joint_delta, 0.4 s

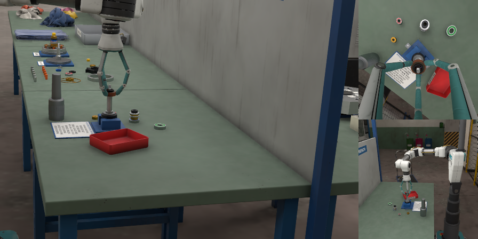R joints 87 27 -96 99 -95 83 -30, 459 -7 135, 1 0 -100, 22 -97 0, 35, tips 0 -24 198, 21 13 199, -21 12 199. Torso joints 412. Base. Camera -57 -1966 610, 36 89 -27, 93 -36 5

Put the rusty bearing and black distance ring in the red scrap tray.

R556526525518561547453485t500525492i468481486m532481486 B500500500
